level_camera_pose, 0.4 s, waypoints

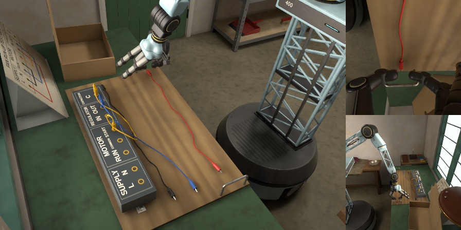R -49 795 1069, -21 95 22, -88 -9 -48, 23, tips 0 -24 158, 30 124 157, 0 22 160, -30 125 157. Camera 847, 5 71 70, 100 -7 0
R488699517479595522412491452023t500500500i500500500m500500500r500500500

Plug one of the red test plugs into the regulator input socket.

R488709517479595522412491452024i500500501
